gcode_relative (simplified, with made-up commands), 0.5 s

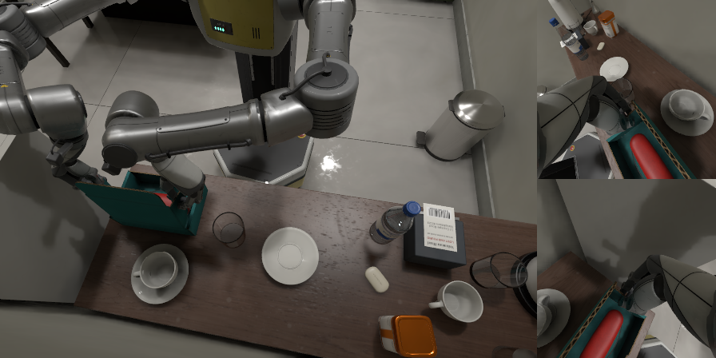R 669 -171 166, 12 38 -92, 29 -90 -34, 0, tips 17 41 134, 24 57 135, 6 56 135, -12 53 131. L 644 30 166, 21 -30 -93, -5 -95 29, 0, tips 17 -43 134, 24 -58 135, 7 -58 135, -11 -55 131. Base. Camera 808 317 801, -39 -15 -91, -29 96 -3

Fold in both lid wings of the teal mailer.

T1 G91 G1 X-29.8 Y-4.0 Z-23.1 A7.3 B-20.0 C-0.8 S0.0
T2 G91 G1 X-30.1 Y-5.3 Z-22.4 A6.0 B-21.2 C2.4 S0.0
T2 M100 (thumb) -1.0 0.8 0.2
